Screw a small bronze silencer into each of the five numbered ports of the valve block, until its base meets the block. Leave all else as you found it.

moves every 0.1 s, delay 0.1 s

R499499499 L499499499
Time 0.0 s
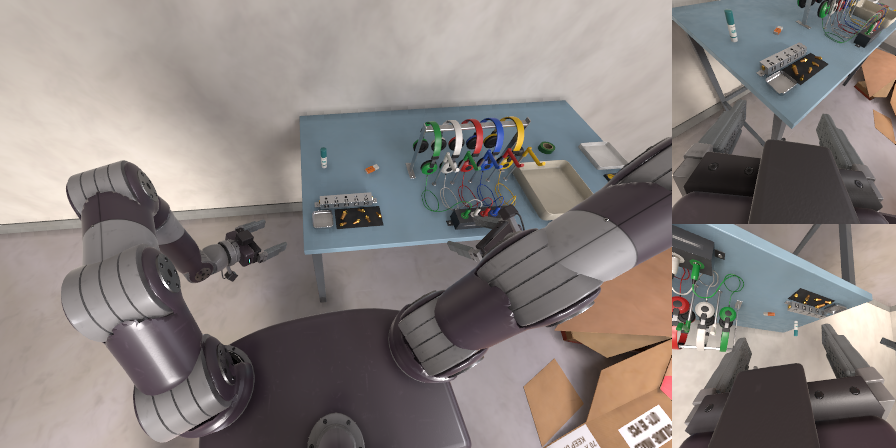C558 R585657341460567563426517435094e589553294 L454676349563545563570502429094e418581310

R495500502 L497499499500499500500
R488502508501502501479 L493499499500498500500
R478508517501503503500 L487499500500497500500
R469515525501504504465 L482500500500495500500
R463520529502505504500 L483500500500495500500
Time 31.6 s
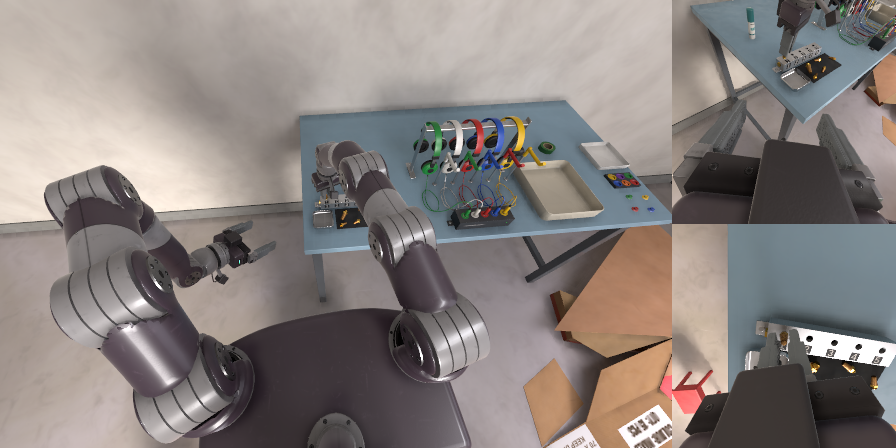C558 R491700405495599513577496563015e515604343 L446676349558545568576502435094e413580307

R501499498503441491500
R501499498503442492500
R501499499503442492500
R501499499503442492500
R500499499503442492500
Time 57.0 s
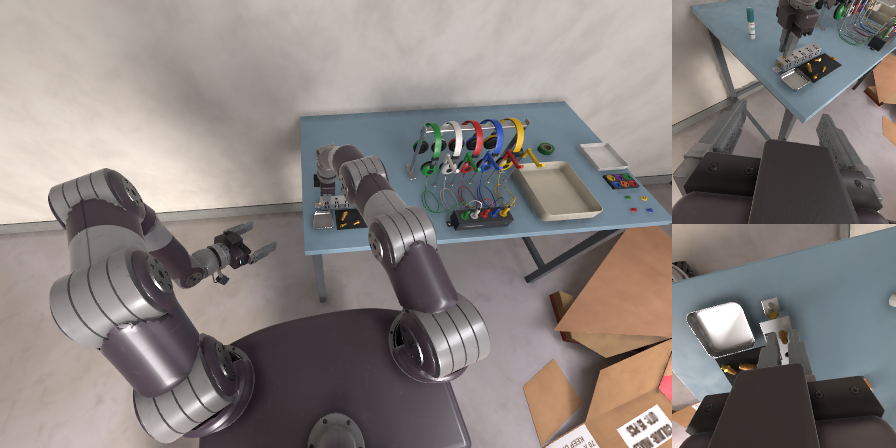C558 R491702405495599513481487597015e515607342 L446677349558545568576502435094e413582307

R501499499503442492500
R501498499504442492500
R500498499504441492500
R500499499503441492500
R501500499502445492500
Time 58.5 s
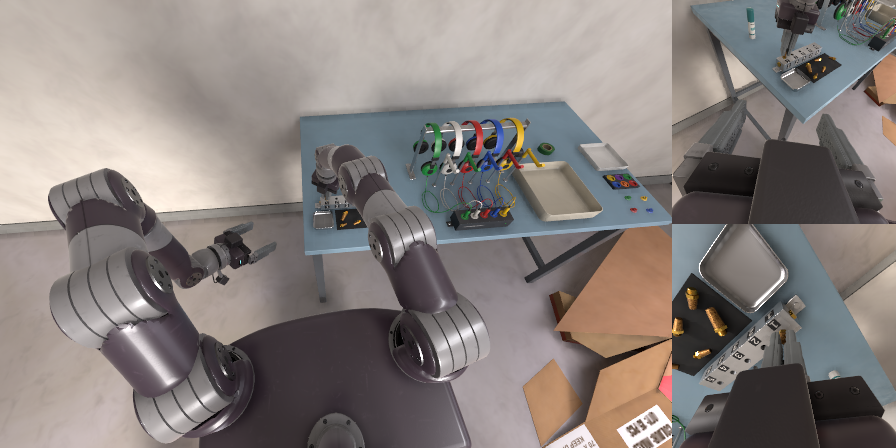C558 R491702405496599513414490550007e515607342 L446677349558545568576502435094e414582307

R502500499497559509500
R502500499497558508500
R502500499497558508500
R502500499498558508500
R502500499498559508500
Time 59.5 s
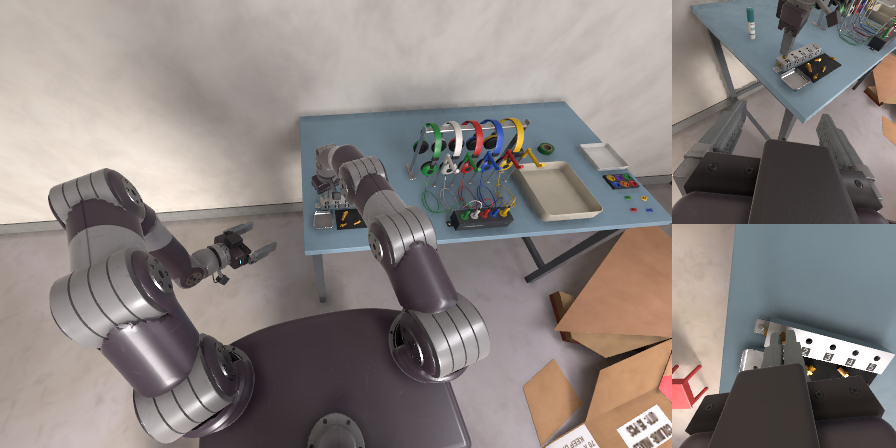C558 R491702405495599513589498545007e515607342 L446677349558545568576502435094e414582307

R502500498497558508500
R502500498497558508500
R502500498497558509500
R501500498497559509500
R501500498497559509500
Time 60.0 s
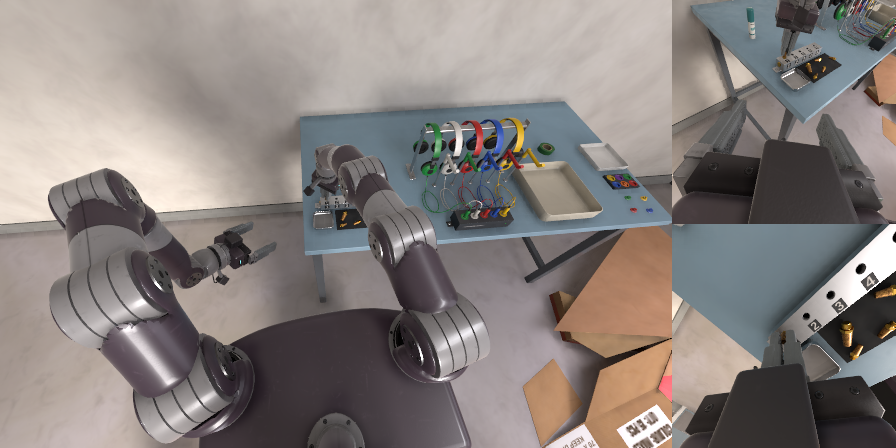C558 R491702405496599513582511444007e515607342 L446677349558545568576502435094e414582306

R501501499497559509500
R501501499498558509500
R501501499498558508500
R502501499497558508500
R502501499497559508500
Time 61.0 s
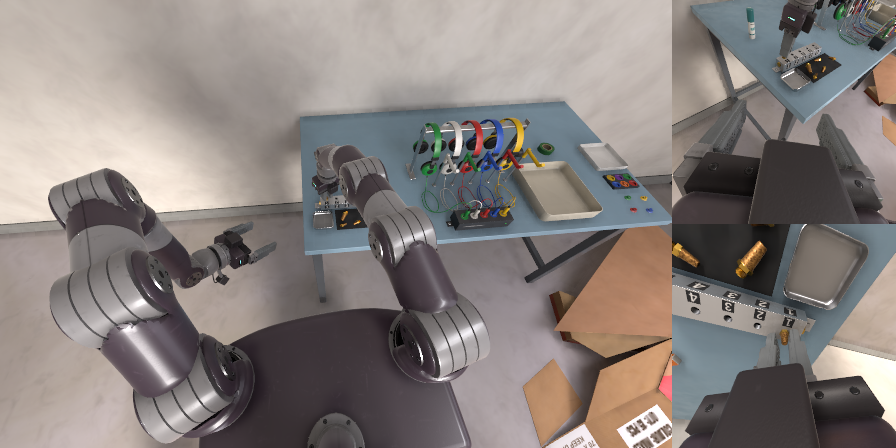C558 R491702405495599512425505434015e515607342 L446677349558545568576502435094e413582307

R501498499503441492500
R501499499503441492500
R500499499503441492500
R501499499503442492500
R501499499503442492500
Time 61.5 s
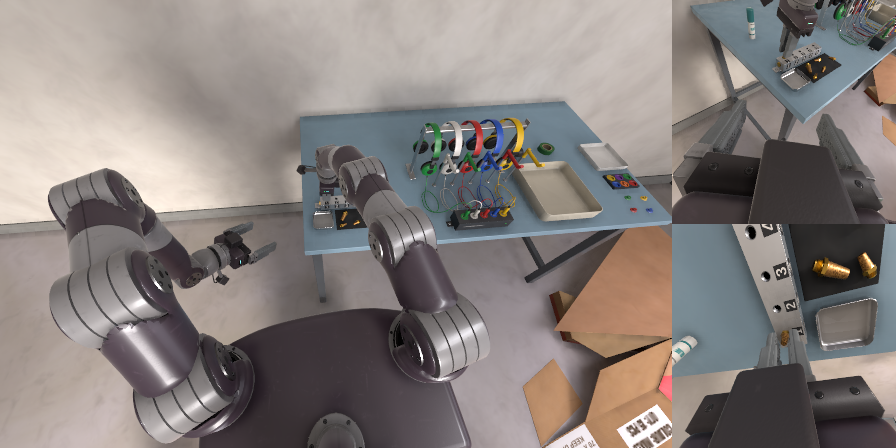C558 R491702405495599513512513402015e515607342 L446677349558545568576502435094e413582307

R501499499503442492500
R501499498503441492500
R501499498503442492500
R501499499502442492500
R501499499502442492500
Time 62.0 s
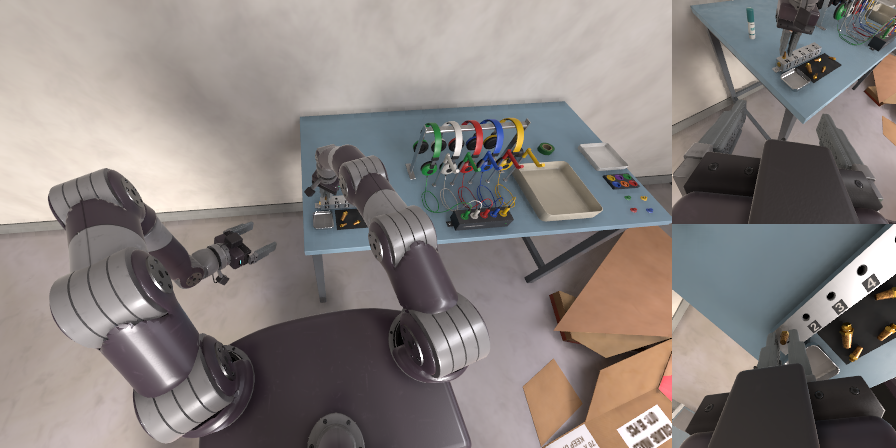C558 R491702405495599513596508474015e515607342 L446677349558545568576502435094e413582307

R501499499503442492500
R501499499503442492500
R500499499503442492500
R500499499503442492500
R501498499503441492500
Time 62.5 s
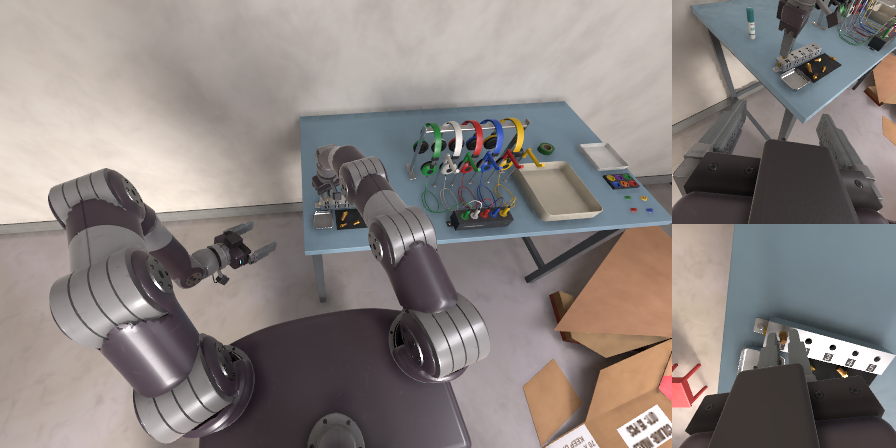C558 R491702405495599513577496563015e515607342 L446677349558545568576502435094e413582307

R501499499503442492500
R501499499503442492500
R501499499504441492500
R501498499504441492500
R501499499503442492500
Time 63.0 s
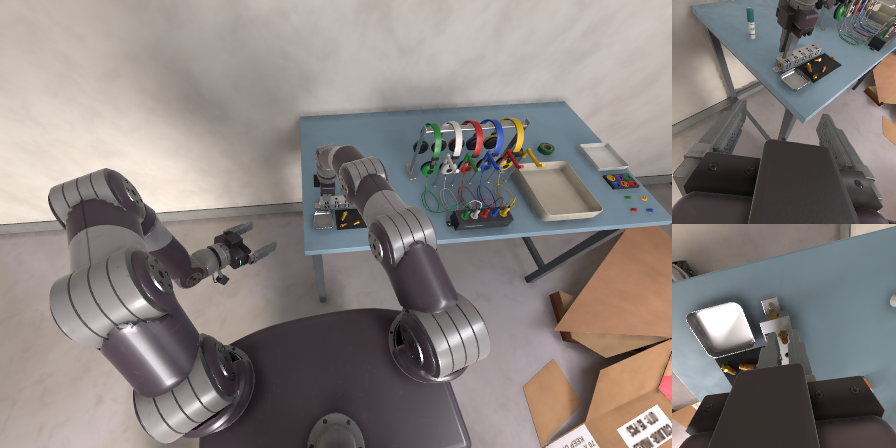C558 R491702405495599513481486597015e515607342 L446677349558545568576502435094e413582306

R501499498503442492500
R501499499503442492500
R501499499503442492500
R500500499503442492500
R500499499503445493500
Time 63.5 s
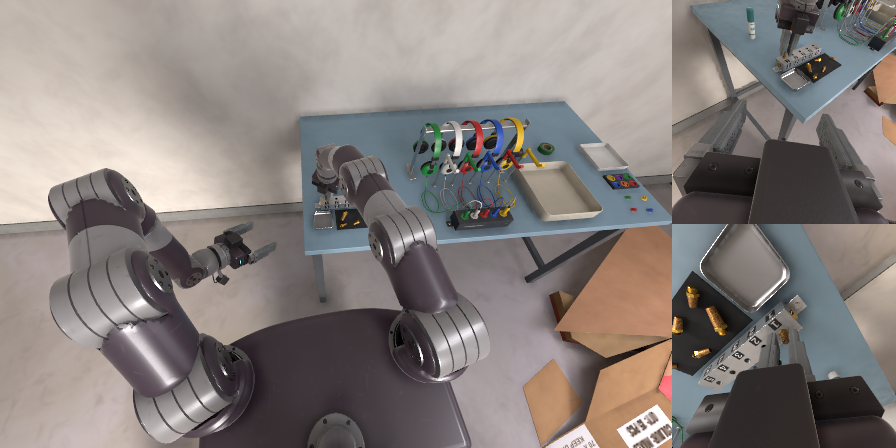C558 R491702405495599513405492530015e515607342 L446677349558545568576502435094e413582307

R501499499502465495500
R501499499501487498500
hold
hold
R501499499499524504485
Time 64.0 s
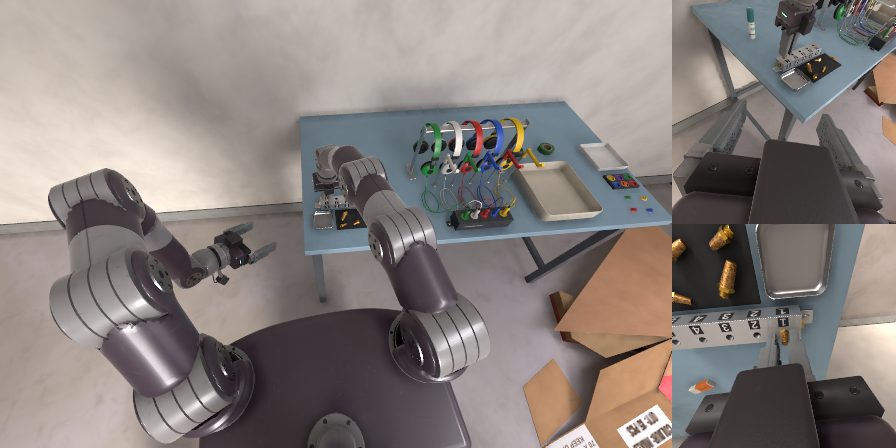C558 R491702405495599513403498478015e515607342 L446677349558545568576502435094e413582307

R501499499498549507500
R502499499497559508500
R502499499497560509500
R502499499497560509500
R502499499497560509500
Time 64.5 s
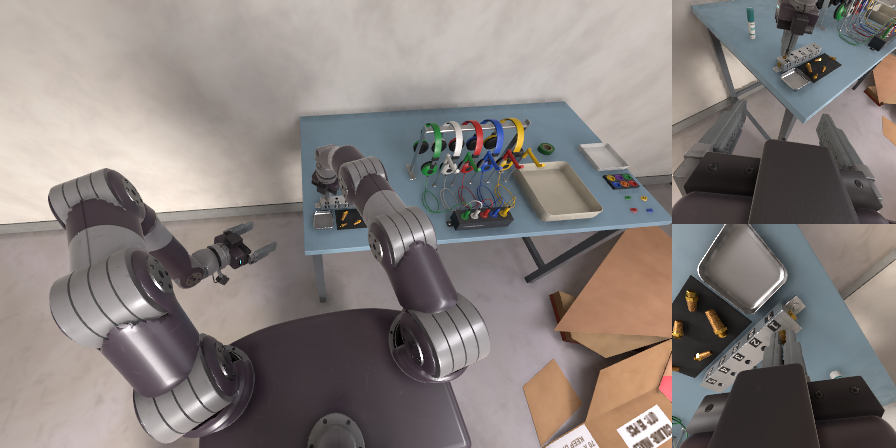C558 R491702405495599513415489552007e515607342 L446677349558545568576502435094e414582307

R502499499497560508500
R502499499497560508500
R502499499498560509500
R502499499498560509500
R502499499497560508500
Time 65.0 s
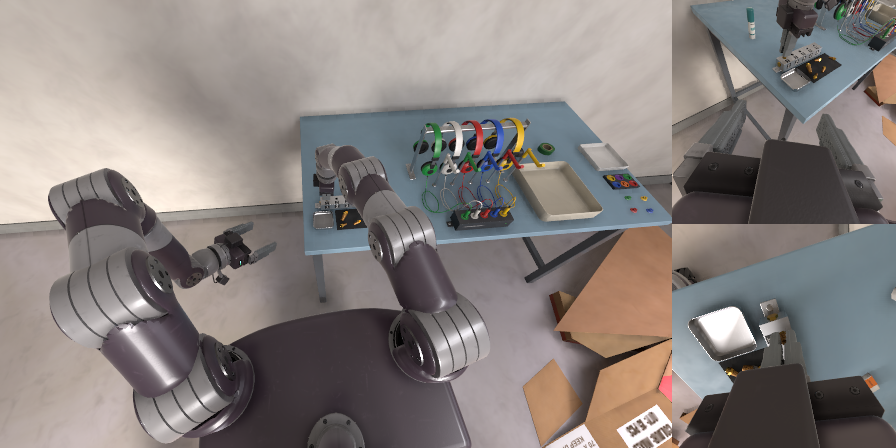C558 R491702405495599513509488599008e515607342 L446677349558545568576502435094e414582306

R502499498497560508500
R502499498497560508500
R502499498497560509500
R502499498497560509500
R502500498497560508500
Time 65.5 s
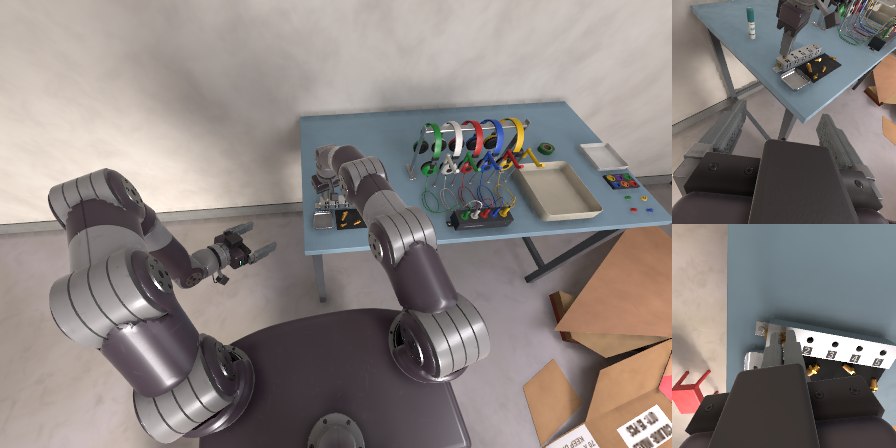C558 R491702405495599513597501526007e515607342 L446677349558545568576502435094e414582306

R502500498496560508500
R502500498496560509500
R501500498497559509500
R501500498498560509500
R501500498498561509500
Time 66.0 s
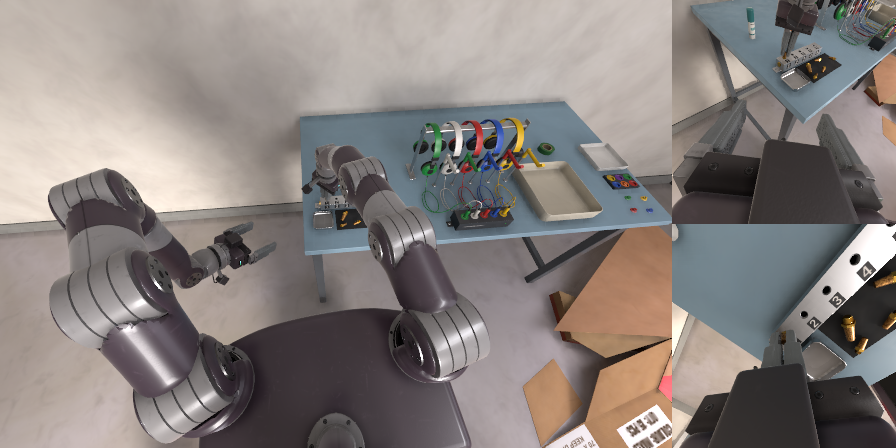C558 R491702405496599513575511435007e515608342 L446677349558545568576502435094e414582306

R501500498497561509500
R501500499497560509500
R501500499498552508516
R501500499500514503500
R501500499502472497500
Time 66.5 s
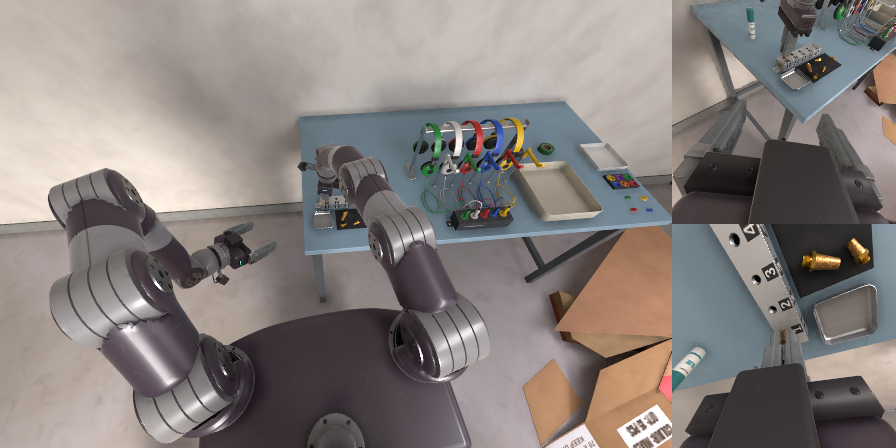C558 R491702405495599512478511403013e515608342 L446677349558545568576502435094e413582307

R501499500504450493500
R501499500504446493500
R500499499503446493500
R500500499503445493500
R500501500503445493500
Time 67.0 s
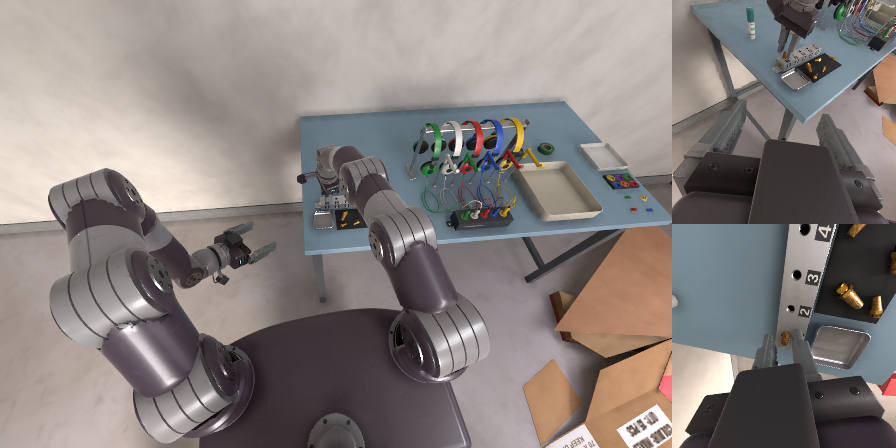C558 R491702405494599513560514421023e515608342 L446677349558545568576502435094e413582307

R501501500503446493500
R501500501504446492500
R500501500504446493500
R500502500503446493500
R500501500503449493500
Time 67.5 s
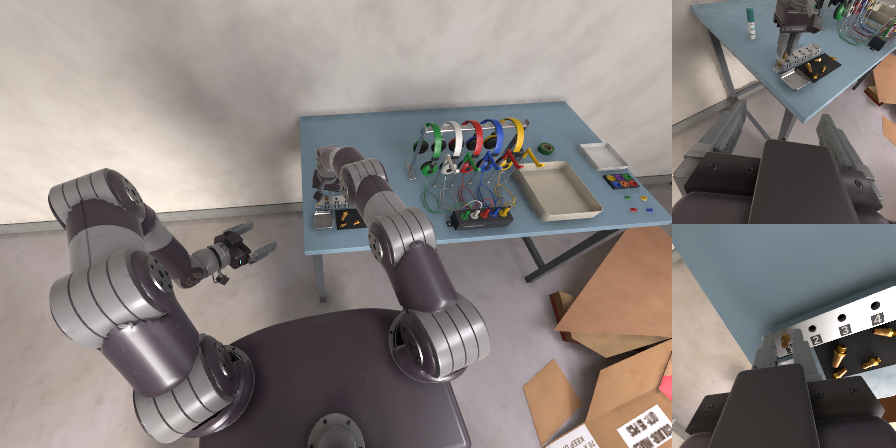C558 R491703406493599513600506508023e515610343 L446677349558545568576502435094e413582307

R500500501502468495500
R500499500501487498500
hold
hold
R502501498501507501497
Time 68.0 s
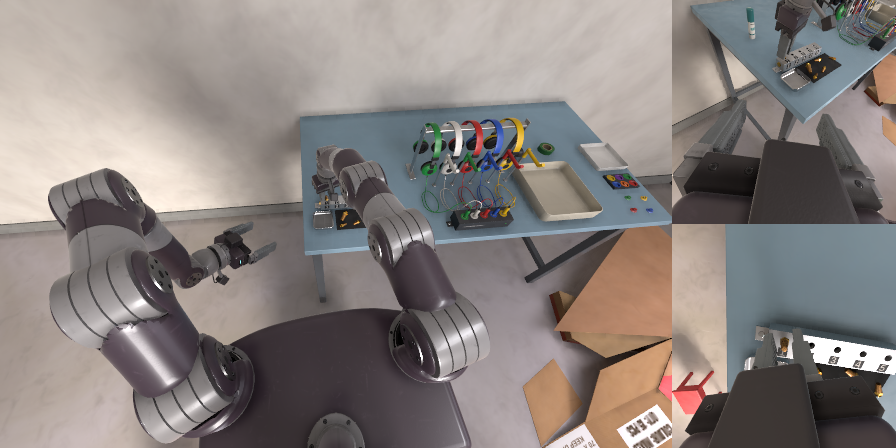C558 R490704406494599513589500545023e515611343 L446677349558545568576502435094e413582307

R502502498502514501500
R501502498502516501500
R500501498502515501500
R501501498501510501500
hold
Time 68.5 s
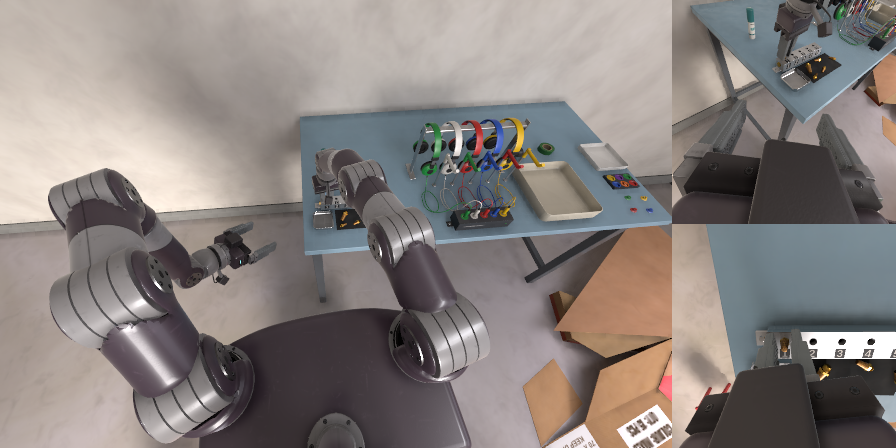C558 R491705406496598517597500524020e514609342 L446677349558545568576502435094e413582307

hold
R501499499500500500479
hold
hold
hold
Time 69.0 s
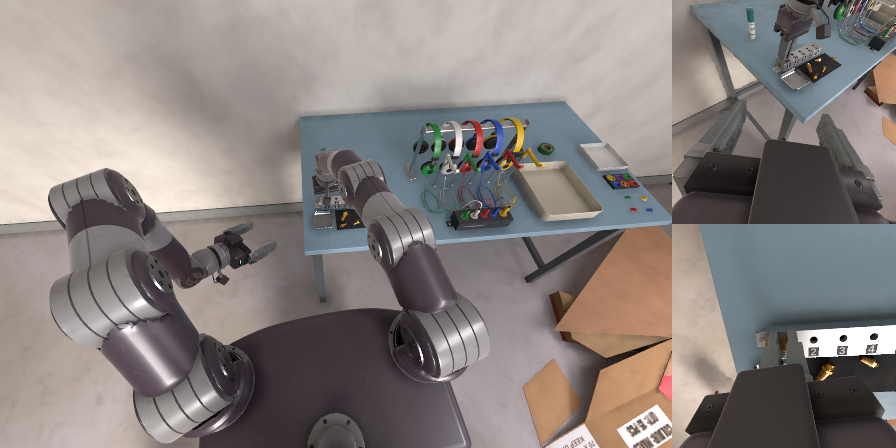C558 R491705406496598517597500523011e514609342 L446677349558545568576502435094e414582307

hold
R501499499500505500500
R501499499500511500500
R502499499500514500500
R501499499500499500500
hold
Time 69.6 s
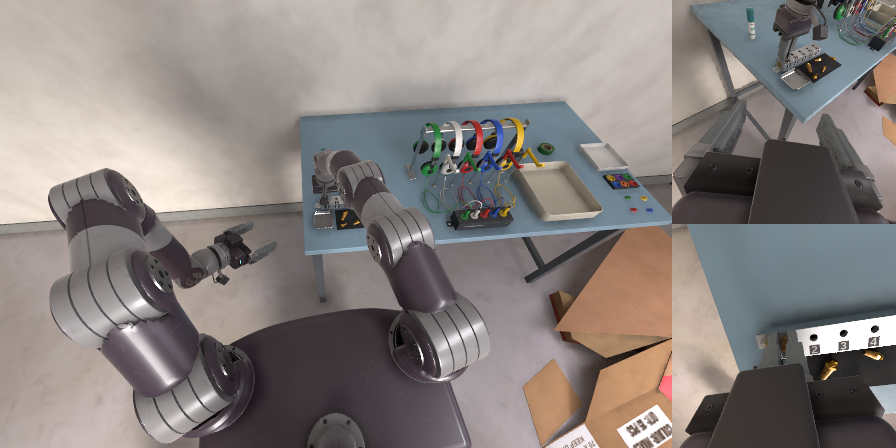C558 R491705406498599517599500511011e514610342 L446677349558545568576502435094e414582307

hold
hold
hold
R501499499500500500511
hold
hold
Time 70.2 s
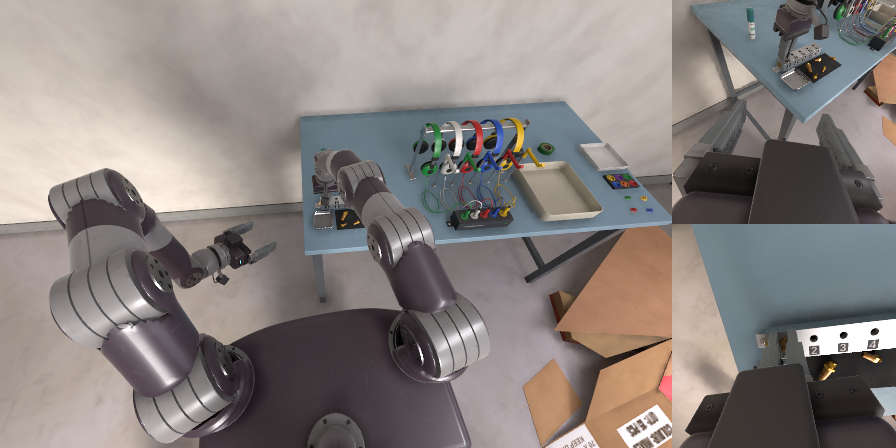C558 R491705406497599517599500517021e514610342 L446677349558545568576502435094e414582307

hold
hold
R501491499
R501482498500499500500
R507480494502489494500
R514485488503477485500
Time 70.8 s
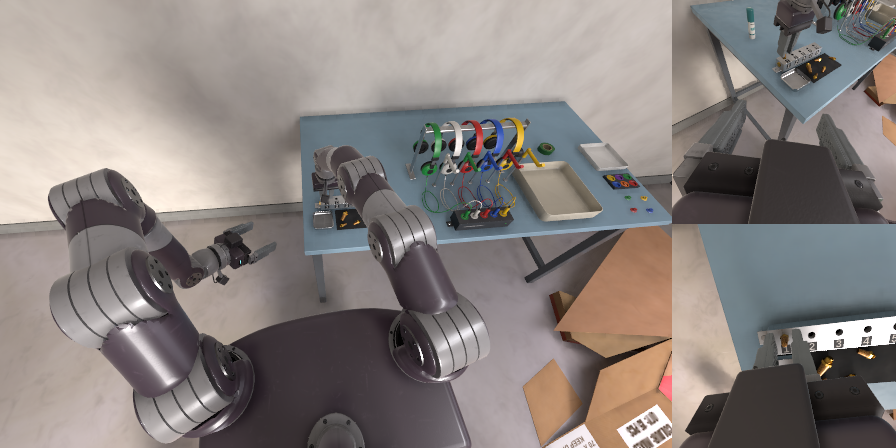C558 R492700405499598518597497523022e514604341 L446677349558545568576502435094e413582306

R518489484502469480500
R519493483500466478500
R520496484499466477500
R520497484497467476500
R520498484495468475500
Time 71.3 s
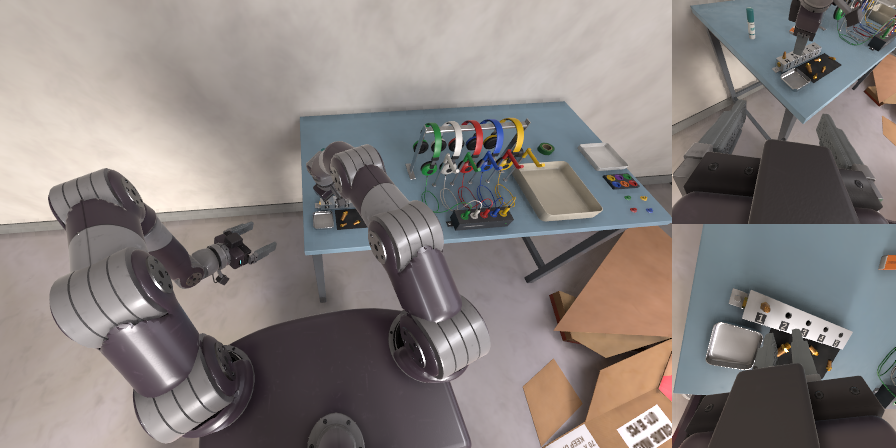C558 R501697398523594525561466572022e510595337 L446677349558545568576502435094e413582307

R520498484494468475500
R520500483492468474500
R520500483490469474500
R520502484489471474500
R519503485488473474500
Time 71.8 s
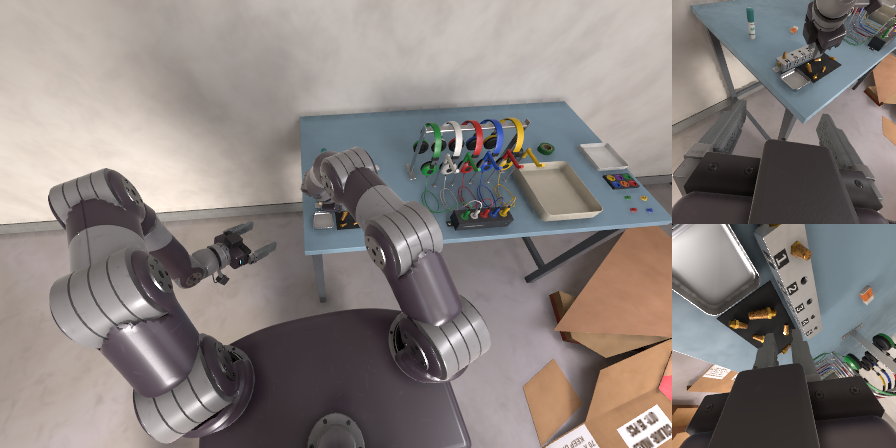C558 R511697390547583532496466594022e506595333 L446677349558545568576502435094e413582307

R518505485487475475500
R517508485486477476500
R515511488488482480500
R512514491491487485500
R506510495495493491500
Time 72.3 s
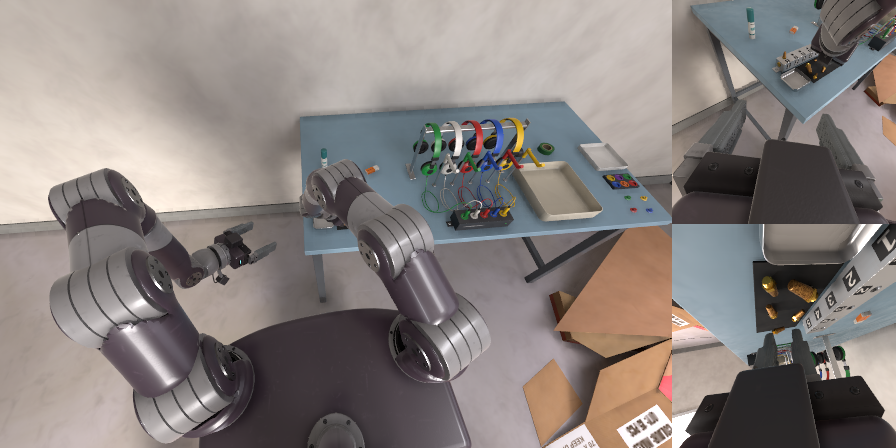C558 R519702384563569536453497588022e502602332 L446677349558545568576502435094e414582307

R502504497
R501500499
R501499499500500500500
hold
hold
R502505498
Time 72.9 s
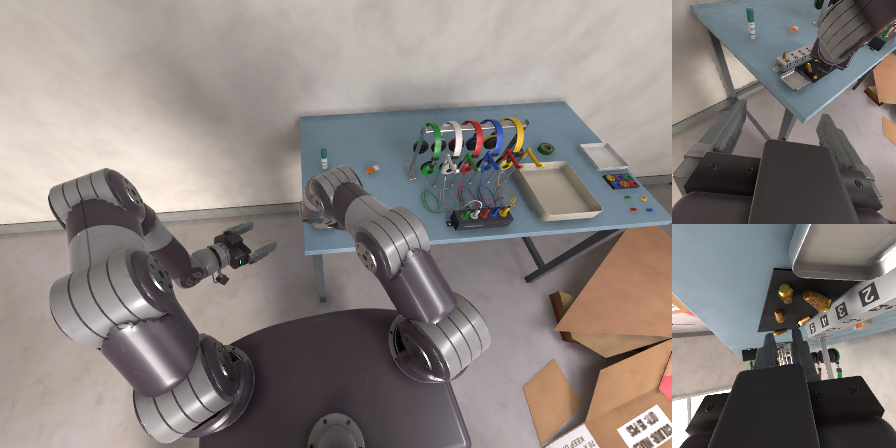C558 R520703383565567536451500587022e501604332 L446677349558545568576502435094e414582307

R502511498500501501500
R502513498
R501511499
R501509499
R501506499
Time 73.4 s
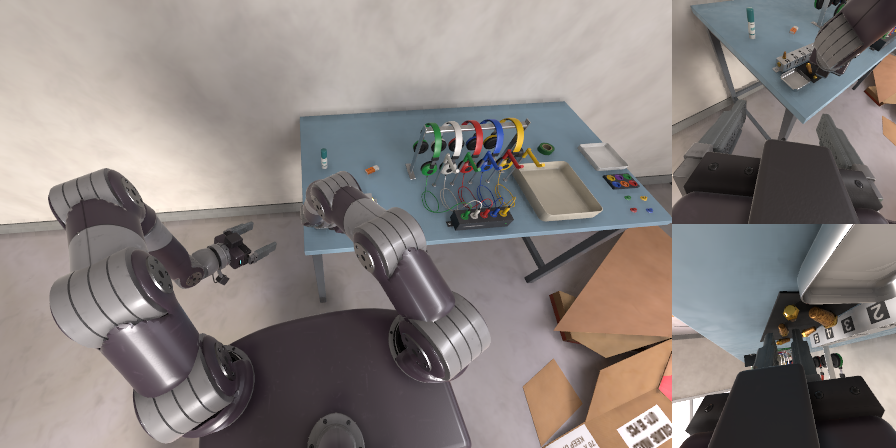C558 R520709383565567535452500588022e501610332 L446677349558545568576502435094e414582307

R501503499
hold
hold
R500499499500500500485
hold
hold
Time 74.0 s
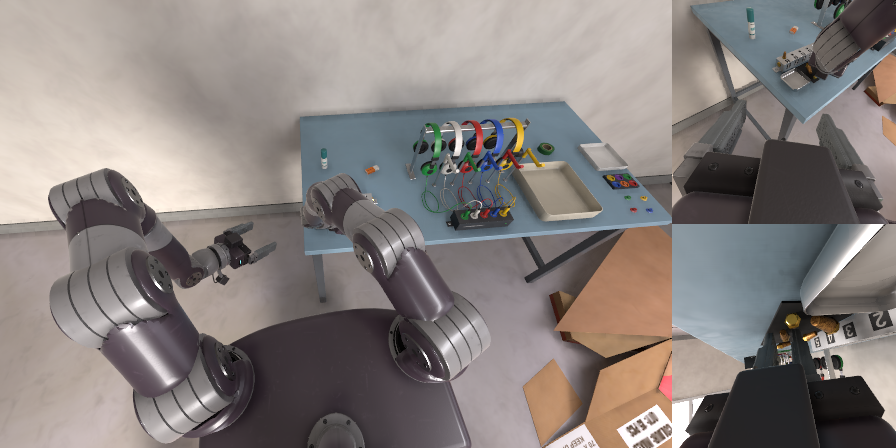C558 R520710383565567536452500588009e501610332 L446677349558545568576502435094e413582307

R502500499500500500497
hold
hold
R501492500
R500484501503502502500
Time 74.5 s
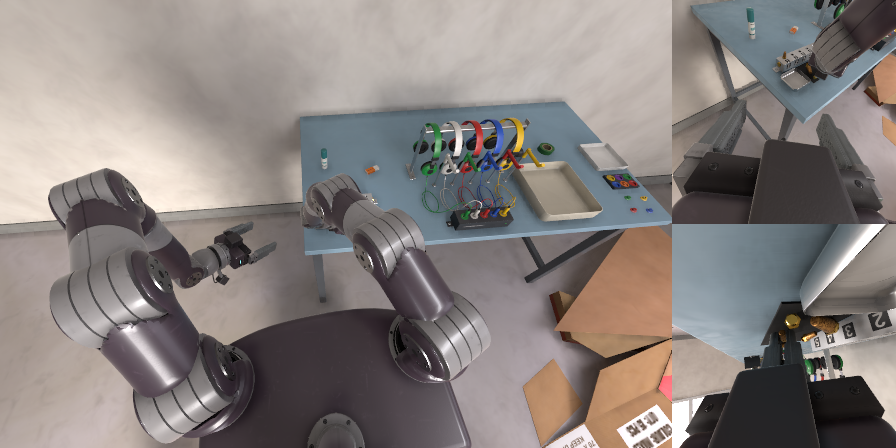C558 R520710383565567536452500588008e501611333 L446677349558545568576502435094e414582307

R496478505512509508500
R492478508521518514500
R489481512527523519500
R488486513530525521500
R489489513530526522500
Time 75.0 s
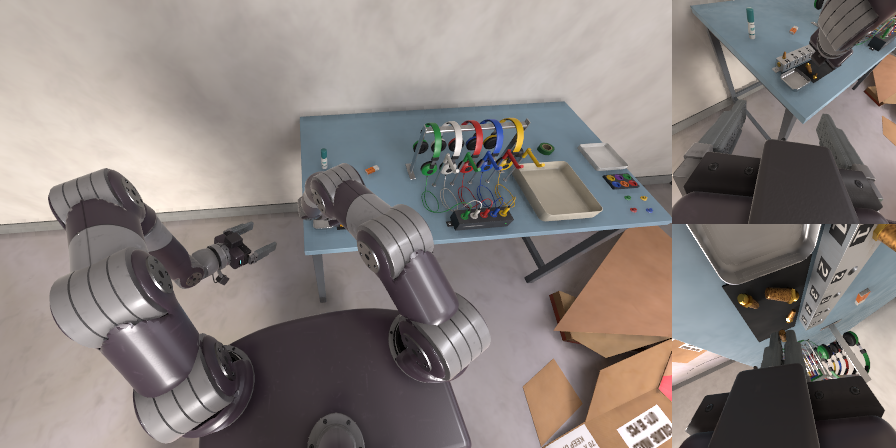C558 R516700387560569541480463591008e502602331 L446677349558545568576502435094e414582307

R489491513529526523500
R489493513528525524500
R489494512527526525500
R490495512526526525500
R491495512526525526500
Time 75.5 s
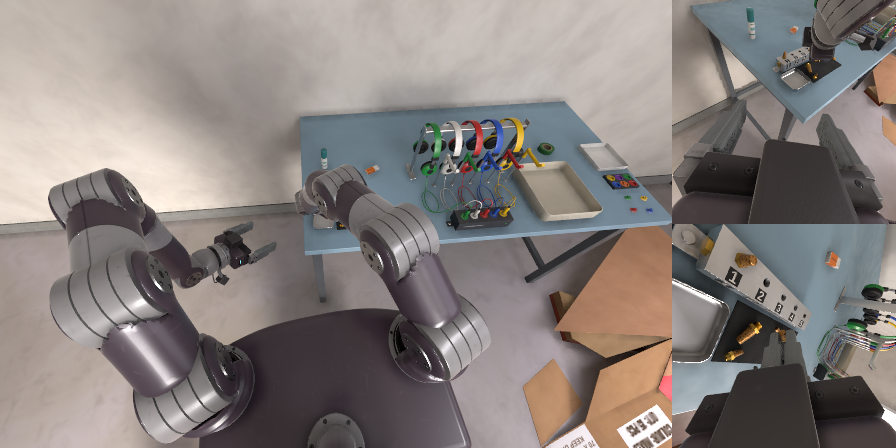C558 R509696395551570551548428551008e503601329 L446677349558545568576502435094e414582307

R491497511526525527500
R490497511525525528500
R490499511524526529500
R491500511523525529500
R491502510523525530500
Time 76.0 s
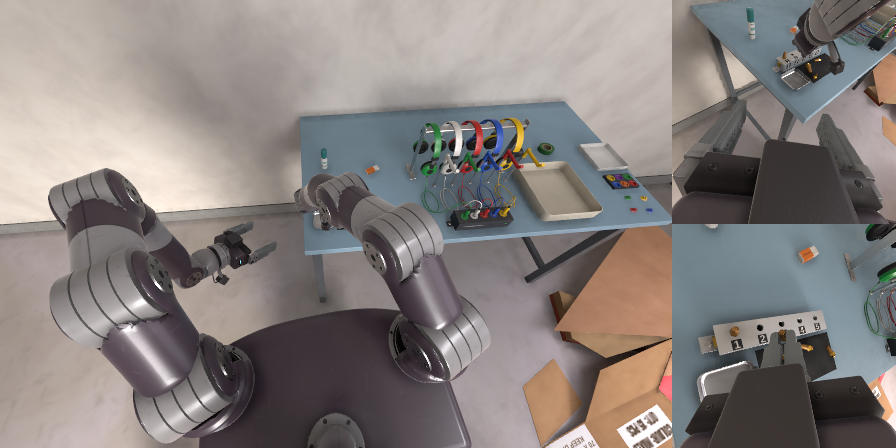C558 R504696401542568560589455489008e505605327 L446677349558545568576502435094e414582307

R491504510522524530500
R492508508518520526500
R495511505513515520500
R498508502507508511500
hold
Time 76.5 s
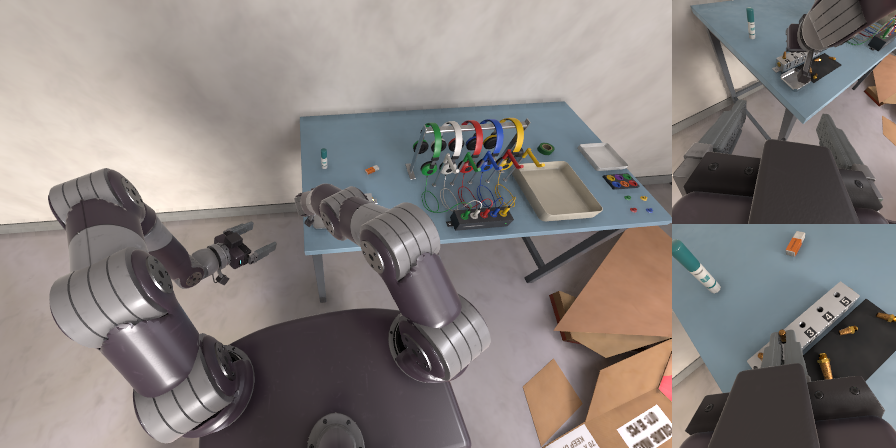C558 R500700405535566566588500453008e506613325 L446677349558545568576502435094e414582307

hold
hold
R501502499
R500504499
R500505499
R500503499
